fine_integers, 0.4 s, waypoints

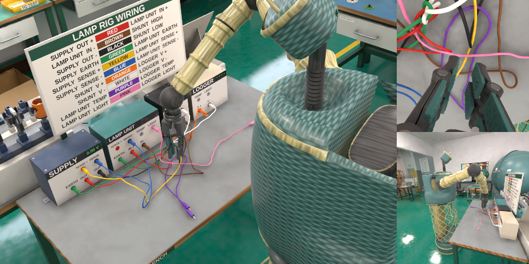R 641 -119 867, -6 16 -99, -93 -36 0, 20. Base. Camera -321 911 2064, 50 -61 -62, -81 -58 -8
64116,-11915,86661,-25058,17209,2181,2030,0,0,0

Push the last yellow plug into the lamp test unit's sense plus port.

63171,-8801,84559,-23362,19321,2044,2030,0,1,3
